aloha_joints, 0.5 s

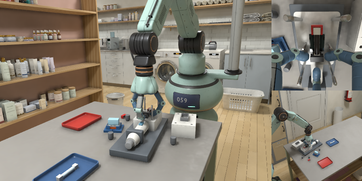R joints 2 33 96 1 42 -71, 508 -21 867, 0 0 -100, 37 93 0, 36, tips 0 -26 133, 23 13 133, -22 13 133. Torso joints 256. Base. Camera 1119 284 1145, -84 -47 -26, -48 88 -3
[0.041, 0.583, 1.678, 0.013, 0.725, -1.244, 0.25, 0.000, -0.026, 0.133, 0.023, 0.013, 0.133, -0.022, 0.013, 0.133, 0.256, 0.000, 0.000, 0.000]

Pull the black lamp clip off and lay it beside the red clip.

[0.041, 0.591, 1.681, 0.012, 0.712, -1.243, 0.16, 0.000, -0.023, 0.132, 0.019, 0.011, 0.131, -0.018, 0.011, 0.131, 0.256, 0.000, 0.000, 0.000]
